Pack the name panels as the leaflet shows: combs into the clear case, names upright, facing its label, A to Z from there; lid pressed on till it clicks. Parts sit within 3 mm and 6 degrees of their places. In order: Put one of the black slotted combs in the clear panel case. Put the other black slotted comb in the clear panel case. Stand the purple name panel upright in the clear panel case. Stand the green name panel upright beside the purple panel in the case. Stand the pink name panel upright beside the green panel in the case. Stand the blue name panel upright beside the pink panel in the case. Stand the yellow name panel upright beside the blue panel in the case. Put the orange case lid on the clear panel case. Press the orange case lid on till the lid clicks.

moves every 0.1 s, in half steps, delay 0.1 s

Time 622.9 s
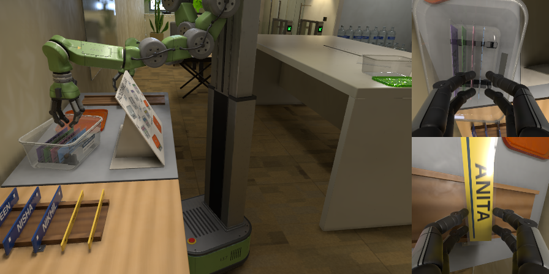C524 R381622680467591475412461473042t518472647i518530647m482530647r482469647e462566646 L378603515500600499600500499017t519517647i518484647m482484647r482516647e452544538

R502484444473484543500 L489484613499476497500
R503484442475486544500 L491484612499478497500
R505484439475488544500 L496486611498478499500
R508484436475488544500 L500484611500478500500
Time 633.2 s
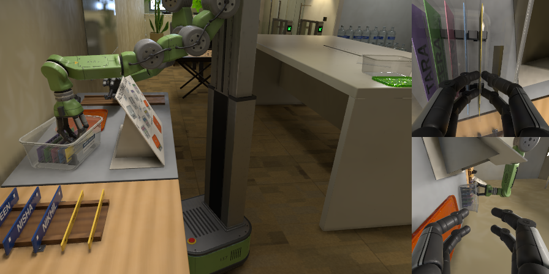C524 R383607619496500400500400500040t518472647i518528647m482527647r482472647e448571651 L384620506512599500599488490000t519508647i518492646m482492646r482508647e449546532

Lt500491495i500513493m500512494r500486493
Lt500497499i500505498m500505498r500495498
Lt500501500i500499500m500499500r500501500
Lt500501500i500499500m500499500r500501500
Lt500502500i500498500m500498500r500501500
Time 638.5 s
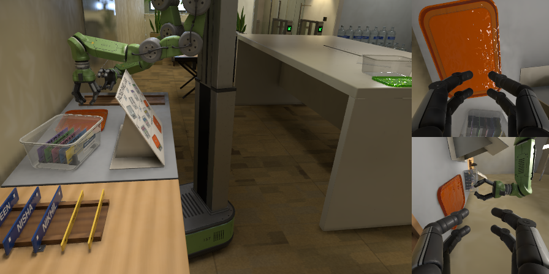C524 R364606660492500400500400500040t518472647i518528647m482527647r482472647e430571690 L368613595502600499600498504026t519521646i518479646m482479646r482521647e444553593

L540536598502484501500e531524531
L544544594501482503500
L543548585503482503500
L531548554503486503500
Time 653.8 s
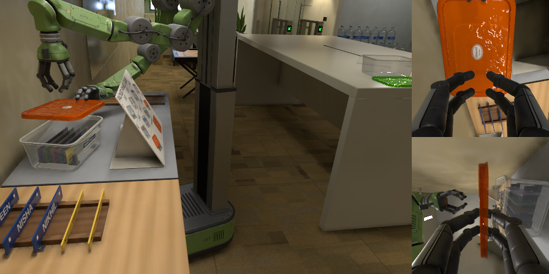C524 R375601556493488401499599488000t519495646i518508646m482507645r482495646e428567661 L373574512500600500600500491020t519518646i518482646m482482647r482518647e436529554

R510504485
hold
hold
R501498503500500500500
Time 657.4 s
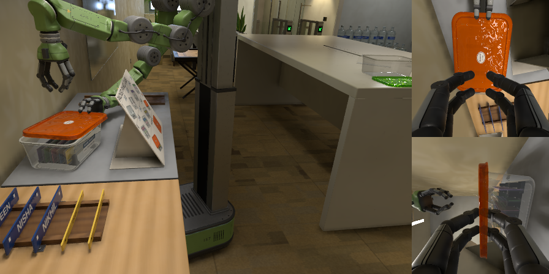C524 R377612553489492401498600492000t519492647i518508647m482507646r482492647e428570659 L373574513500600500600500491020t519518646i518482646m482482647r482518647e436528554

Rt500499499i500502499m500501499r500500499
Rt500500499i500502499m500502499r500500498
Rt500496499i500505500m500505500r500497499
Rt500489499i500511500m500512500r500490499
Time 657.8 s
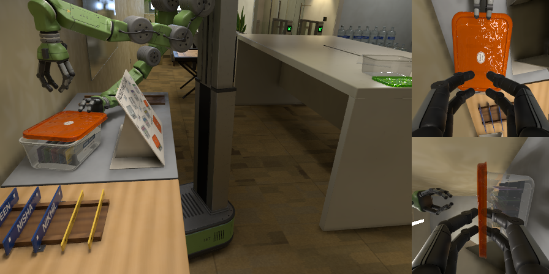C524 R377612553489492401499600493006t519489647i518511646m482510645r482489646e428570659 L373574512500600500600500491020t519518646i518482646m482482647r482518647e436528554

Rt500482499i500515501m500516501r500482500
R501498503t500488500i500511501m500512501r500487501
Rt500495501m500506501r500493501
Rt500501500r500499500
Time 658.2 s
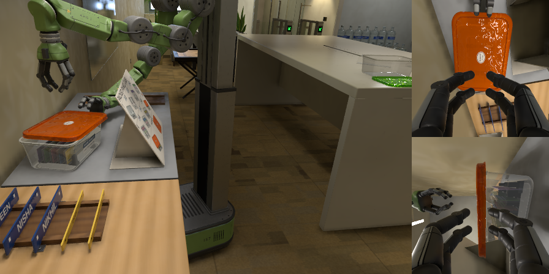C524 R377613553489492401499600493034t519474647i518524647m482525647r482474647e428570659 L373574513500600500600500491020t519518646i518482646m482482647r482518647e436528554

Rt500501500i500501500
R501498513503498499500
R503498527507498498500
R505508538509498499500
R506522541509498499500
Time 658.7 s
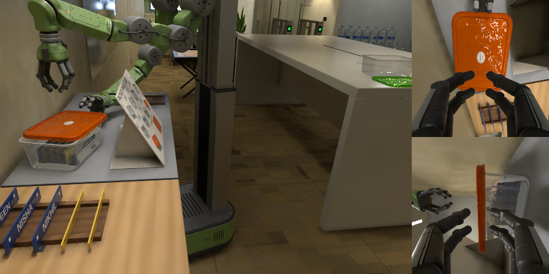C524 R378613557490497401500600497034t519475647i518525647m482525647r482475646e429570663 L373574512500600500600500491020t519518646i518482646m482482647r482518647e436528554

R503530525507498498500
R499532504
R497522486
R499510480
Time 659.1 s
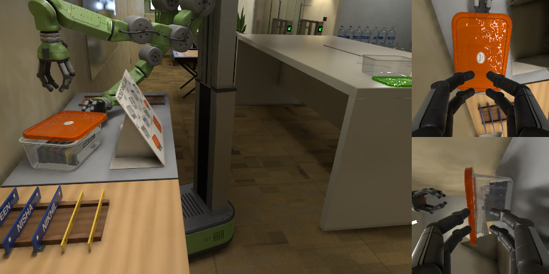C524 R378620559491500400500600500034t519475647i518525647m482525647r482475646e428571662 L373574513500600500600500491020t519518646i518482646m482482647r482518647e436528554

R500500478
R501498479
R501498481
R499496480
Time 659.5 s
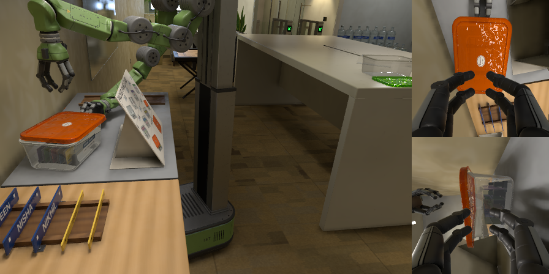C524 R377620555491500400500600500034t519475647i518525647m482525647r482475646e426571659 L373574513500600500600500491020t519518646i518482646m482482647r482518647e436528554

R499498485
R501498487
R500500494
hold
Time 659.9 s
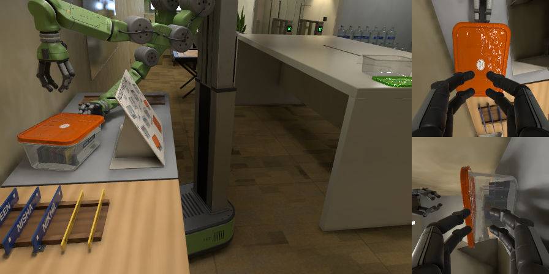C524 R377620551491500400500600500034t519475647i518525647m482525647r482475646e425571656 L373574512500600500600500491020t519518646i518482646m482482647r482518647e436528554

R501498503
hold
R502498507 L503500503
R506498541 L501514503
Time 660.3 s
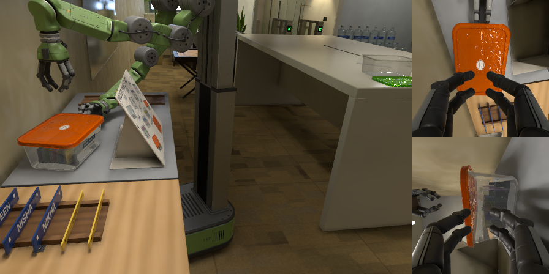C524 R377620552491500400500600500034t519475647i518525647m482525647r482474646e425571657 L373574513500600500600500491020t519518646i518482646m482482647r482518647e436528554

R510494576 L501534503
R509464567 L503560503
R504430534 L502578505498500499500
R502438507 L501590503
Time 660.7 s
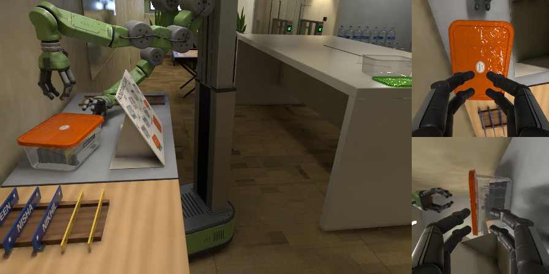C524 R378613563491500400500600500034t519475647i518525647m482525647r482474646e432569667 L373585513500600500600500491020t519518646i518482646m482482647r482518647e436535555

R502472501 L500592500
L500578500
L500556500
L503534503
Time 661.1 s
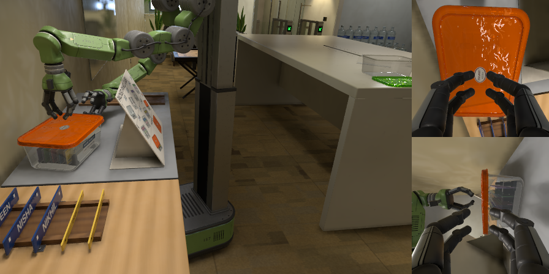C524 R378610563491500400500600500034t519475647i518525647m482525647r482474646e433568668 L372602512501600500600499491020t519518646i518482646m482482647r482518647e437543555

L503518503
L503506503
R501498503
hold
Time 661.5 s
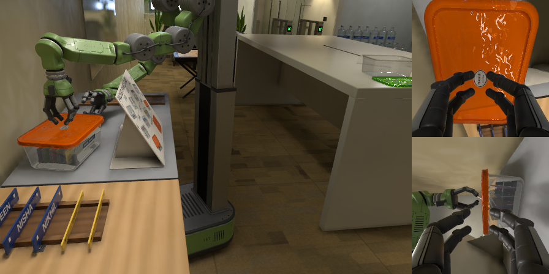C524 R378610563491500400500600500034t519475647i518525647m482525647r482474646e434568668 L373604513500600500600500491020t519518646i518482646m482482647r482518647e437544555

hold
L501500503
hold
L503500503
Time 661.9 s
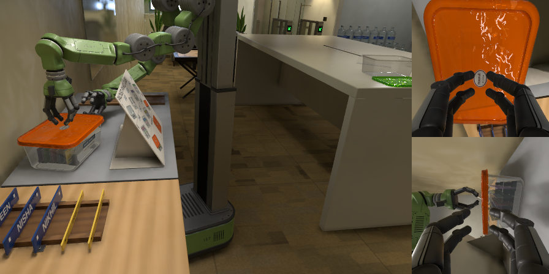C524 R378610563491500400500600500034t519475647i518525647m482525647r482474646e433568668 L373604513500600500600500491020t519518646i518482646m482482647r482518647e437544556

L502504501
L502508501
L502510501
L502510501
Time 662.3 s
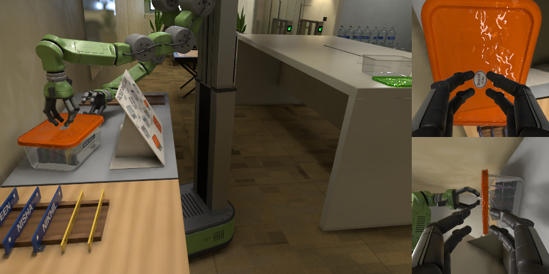C524 R378610563491500400500600500034t519475647i518525647m482525647r482474646e433568668 L373606512500600500600500491020t519518646i518482646m482482647r482518647e437545555

L502510501
L502510501
L501510503
L501510503
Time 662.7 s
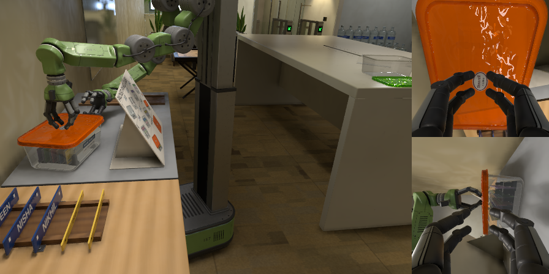C524 R378610563491500400500600500034t519475647i518525647m482525647r482474646e433568668 L373608512500600500600500491020t519518646i518482646m482482647r482518647e437546555

L503514503
L504520501m500499500r500499500
L504524501
L504528501r500499500
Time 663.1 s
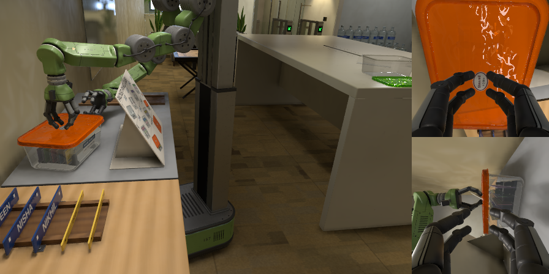C524 R378609563491500400500600500034t519475647i518525647m482525647r482474646e433568667 L372608512500600499600500491020t519518646i518482646m482483646r482519646e437546555

L504534501
L504538501i500500501
L504542501t500498500i500503500m500503499r500496499
L497504497500500500500t500494498i500508497m500509497r500491497
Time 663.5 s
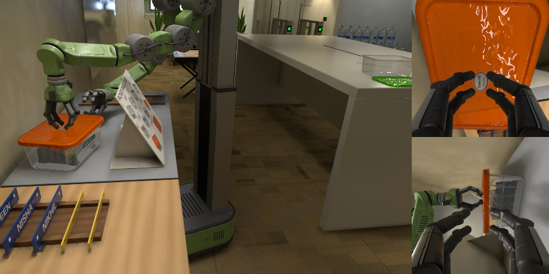C524 R378609564491500400500600500034t519475647i518525647m482525647r482474646e433568667 L372609512500600499600500491020t519518646i518482646m482483646r482519646e436545555

Lt500490497i500514495m500515495r500484495
Lt500490496i500515494m500514494r500485494
R502498501 L502500501t500493498i500511496m500509496r500489496
Li500505499m500505498r500494498
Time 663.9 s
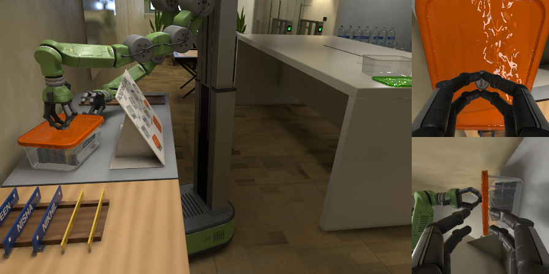C524 R377610562491500400500600500034t519475647i518525647m482525647r482474646e433568667 L371609511500600500600500491000t519509642i518496641m482494642r482507642e436545555

hold
Lt500508504i500489505m500490504r500509504
L503488503t500514503i500483504m500484504r500515504
L505472504t500519503i500479504m500480504r500520504
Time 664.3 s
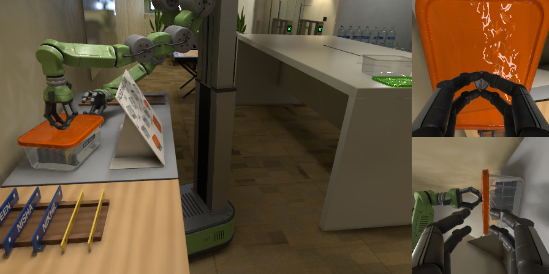C524 R378610563491500400500600500034t519475647i518525647m482525647r482474646e433568667 L372608512500600499600500491011t519514645i518487645m482487645r482513645e437545555

L506446507t500518501i500482501m500482501r500518501
L506422507t500510500
L506410507i500494500m500494500
L505406504r500502500
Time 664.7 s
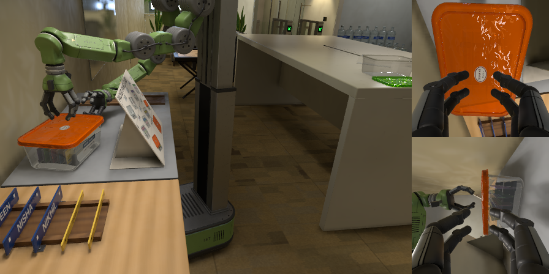C524 R378610563491500400500600500034t519475647i518525647m482525647r482474646e433568667 L373595512499600499600501491045t519531646i518470646m482470646r482530646e438541556

L501418503
L500436500
L502462501
L502482501
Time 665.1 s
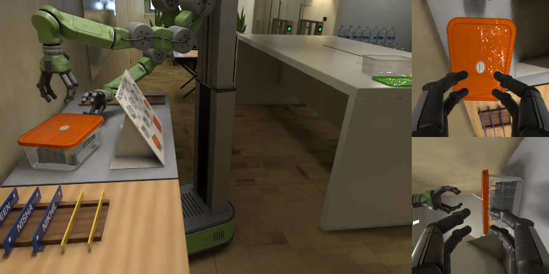C524 R378610563491500400500600500034t519475647i518525647m482525647r482474646e433568667 L373582512499600499600500491045t519531646i518470646m482469647r482531646e437533555

hold
L503498503
Rt500499500i500501500m500501500 L503498503
R502484518t500494500i500507500m500507500r500494500
R506460541t500492500i500508500m500508500r500493500
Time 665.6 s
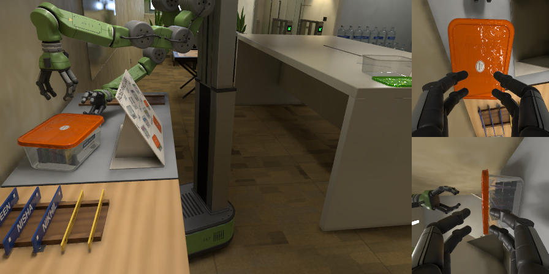C524 R378610563491500400500600500035t519474647i518525647m482525647r482474646e434568668 L373581512500600499600500491045t519531646i518470646m482469647r482531646e437532555

R508444557
R508438563
R506452547
R504476523
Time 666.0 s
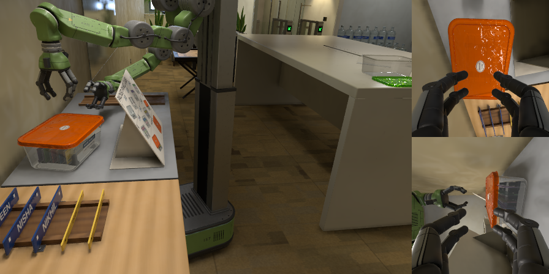C524 R379599574491501400500600501050t519467647i518533647m482532647r482468646e442563676 L373581512500600499600500491045t519531646i518470646m482469647r482531646e437532555

hold
hold
hold
hold
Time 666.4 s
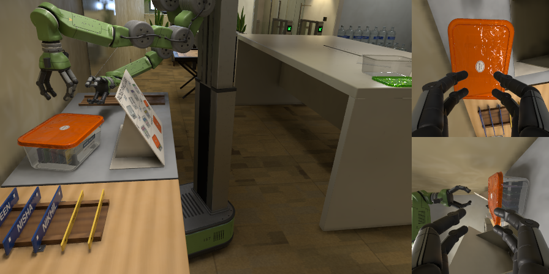C524 R379597575491500400500600500050t519467647i518533647m482533647r482468646e442563676 L373582512500600499600500491045t519531646i518470646m482469647r482531646e437532555

hold
hold
hold
hold
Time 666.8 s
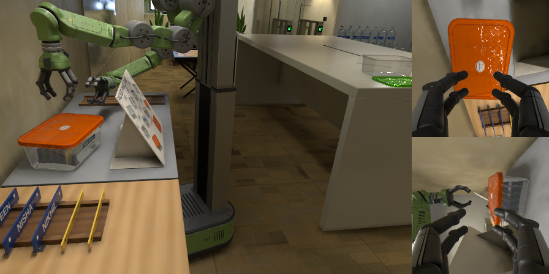C524 R379597575491500400500600500050t519467647i518533647m482533647r482468646e442563676 L373581512500600499600500491045t519531646i518470646m482469647r482531646e437532555

hold
hold
hold
hold
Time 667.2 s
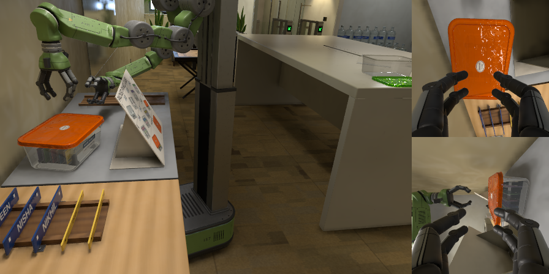C524 R379597575491500400500600500050t519467647i518533647m482533647r482468646e442563676 L373581512500600499600500491045t519531646i518470646m482469647r482531646e437532555

hold
hold
hold
hold
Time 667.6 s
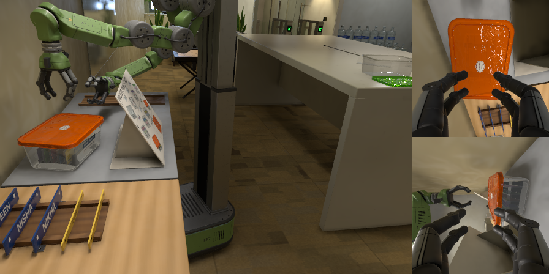C524 R379597575491500400500600500050t519467647i518533647m482533647r482468646e442563676 L373581512500600499600500491045t519531646i518470646m482469647r482531646e437532555

hold
hold
hold
hold
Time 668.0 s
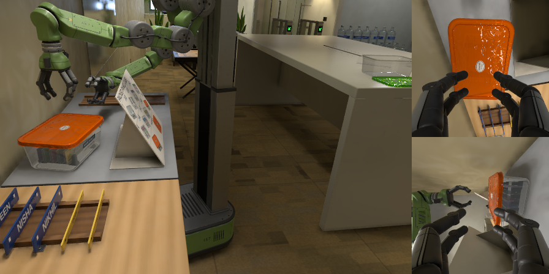C524 R379597575491500400500600500050t519467647i518533647m482533647r482468646e442563676 L373581512500600499600500491045t519531646i518470646m482469647r482531646e437532555

done
